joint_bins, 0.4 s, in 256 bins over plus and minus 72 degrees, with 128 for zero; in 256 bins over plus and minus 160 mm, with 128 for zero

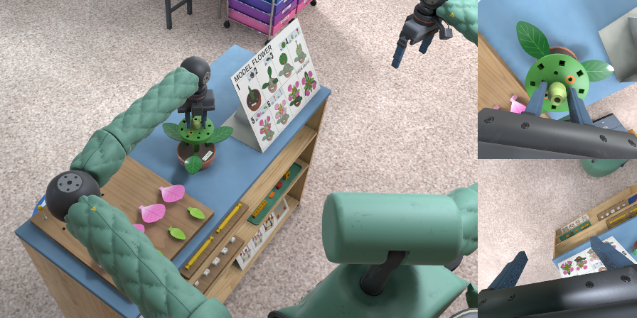R joints 37 102 -12 112 -70 110 -160, 493 -651 429, 0 0 -100, 0 100 0, 110. L joints 94 14 -91 84 93 -90 -137, 816 -128 177, 0 0 -100, -46 -89 0, 36. Torso joints 616. Camera -77 450 1293, 48 -42 -77, -60 -80 5

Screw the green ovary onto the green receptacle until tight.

128 128 127 128 128 128 128 255 129 128 127 127 129 128 210 84 129
